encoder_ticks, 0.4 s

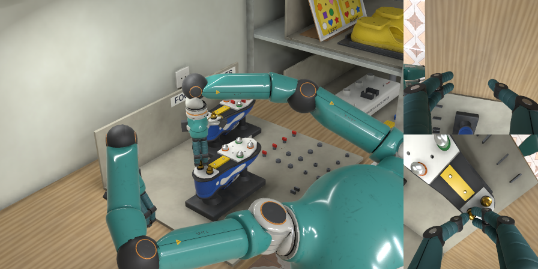R joints 156 8 -98 41 -49 95 87, 486 181 181, 0 0 -100, -92 40 0, 3, tips 0 -11 145, 12 9 147, -12 10 147. L joints 141 122 -83 114 -68 112 49, 349 457 177, 0 -1 -100, 91 41 0, 62, tips 0 40 145, 12 -39 146, -12 -39 147. Torso joints 333. Base. Camera -741 850 1076, 76 -42 -50, -51 -86 -5
3822,2141,938,2519,1491,3129,3038,3,0,-11,145,12,9,147,-12,10,147,3657,3441,1105,3341,1277,3323,2606,62,0,40,145,12,-39,146,-12,-39,147,333,0,0,2048

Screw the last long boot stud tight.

3845,2142,877,2527,1557,3107,3575,0,0,-5,143,12,3,144,-12,6,145,3657,3442,1105,3341,1277,3323,2605,63,0,41,145,12,-39,146,-12,-39,147,333,0,0,2048
